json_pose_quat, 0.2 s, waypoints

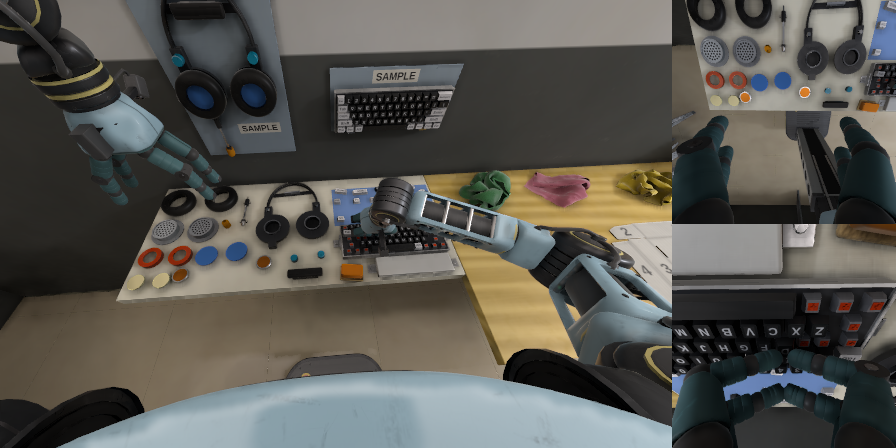R 468 -131 34, 36 0 -93, 0 100 0, 4, tips 19 -9 109, 19 11 110, -19 6 108, -19 -7 108. L 396 240 302, 0 0 -100, 0 -100 0, 112, tips 19 66 131, 19 -66 131, -19 -66 131, -19 66 131. Camera 125 -5 558, 57 -4 -82, -8 -100 0
{"right": {"position": [0.468, -0.131, 0.034], "rotation": [0.182, 0.001, 0.983, -0.001], "gripper": 0.004, "thumb": [0.019, -0.009, 0.109], "index": [0.019, 0.011, 0.110], "middle": [-0.019, 0.006, 0.108], "ring": [-0.019, -0.007, 0.108]}, "left": {"position": [0.396, 0.240, 0.302], "rotation": [0.000, 1.000, 0.001, -0.001], "gripper": 0.112, "thumb": [0.019, 0.066, 0.131], "index": [0.019, -0.066, 0.131], "middle": [-0.019, -0.066, 0.131], "ring": [-0.019, 0.066, 0.131]}}

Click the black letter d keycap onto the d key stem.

{"right": {"position": [0.468, -0.132, 0.031], "rotation": [0.182, 0.001, 0.983, 0.000], "thumb": [0.019, -0.010, 0.109], "index": [0.019, 0.012, 0.110], "middle": [-0.019, 0.007, 0.108], "ring": [-0.019, -0.008, 0.108]}}
